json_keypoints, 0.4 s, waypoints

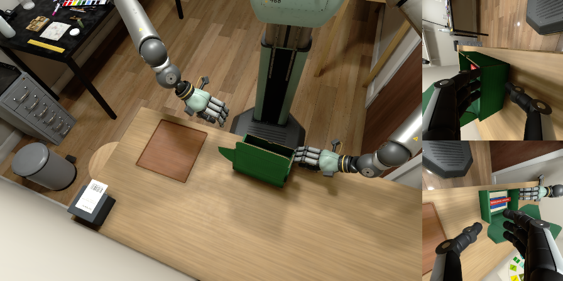R 465 -173 1037, 2 61 -79, 9 78 61, 37, tips 0 -28 145, 23 27 146, 0 27 146, -23 26 147. L 480 148 882, -11 -82 -56, 8 55 -83, 42, tips 0 31 145, 23 -29 147, 0 -29 146, -23 -29 147. Base. Camera 915 12 1774, -43 -22 -88, -29 95 -9
{"right": {"points": [462.8, -246.5, 1131.7, 462.5, -195.2, 1019.5, 467.6, -150.3, 1054.6], "thumb": [0.0, -28.3, 144.8], "index": [23.0, 26.6, 146.5], "middle": [0.0, 26.8, 146.4], "ring": [-23.0, 26.4, 146.6]}, "left": {"points": [493.6, 246.6, 948.9, 482.7, 164.8, 856.3, 477.5, 130.5, 908.2], "thumb": [0.0, 31.3, 144.5], "index": [23.0, -28.7, 146.6], "middle": [0.0, -28.9, 146.4], "ring": [-23.0, -28.8, 146.5]}, "base": [0.0, 0.0, 0.000]}

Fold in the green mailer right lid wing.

{"right": {"points": [475.6, -281.1, 1134.9, 468.8, -205.0, 1038.0, 495.8, -173.5, 1077.8], "thumb": [0.0, -28.4, 144.7], "index": [23.0, 26.7, 146.4], "middle": [0.0, 26.8, 146.3], "ring": [-23.0, 26.8, 146.5]}, "left": {"points": [491.0, 245.9, 941.2, 479.4, 161.9, 852.9, 475.6, 134.8, 892.2], "thumb": [0.0, 30.9, 144.4], "index": [23.0, -17.8, 144.4], "middle": [0.0, -19.6, 145.1], "ring": [-23.0, -22.3, 145.6]}}
